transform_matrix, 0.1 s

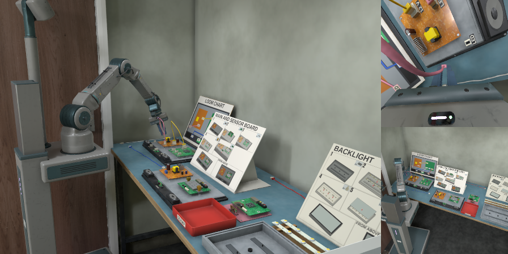R 658 236 887, 27 -16 -95, -79 52 -31, 11. Base. Camera -392 -1655 1431, 54 81 -23, 83 -55 0
matrix: -0.547 -0.793 0.267 0.658 -0.837 0.524 -0.159 0.236 -0.014 -0.311 -0.950 0.887; gripper: 0.011
base: 0.000 0.000 0.000

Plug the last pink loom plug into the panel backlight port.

matrix: -0.358 -0.930 0.083 0.618 -0.900 0.321 -0.295 0.226 0.247 -0.180 -0.952 0.894; gripper: 0.000
